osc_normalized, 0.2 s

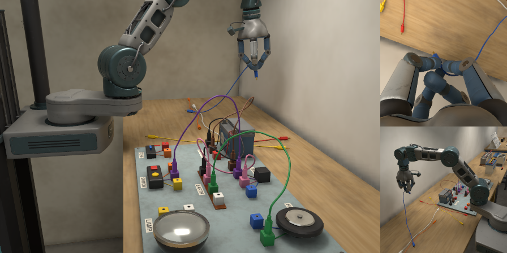R 682 117 1078, 15 2 -99, 36 93 8, 0, tips 0 -20 157, 10 0 157, 0 -23 109, -10 0 157. Base. Camera 250 -1026 1247, 16 93 -32, 99 -17 1

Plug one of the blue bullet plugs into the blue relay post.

[0.233, -0.192, 0.007, 0.014, -0.042, -0.105, 1.00, 0.000, 0.000, 0.000, 0.000, 0.000, 0.000, 0.000, 0.000, 0.000, 0.000, 0.000, 0.000, 0.000, 0.000, 0.000]
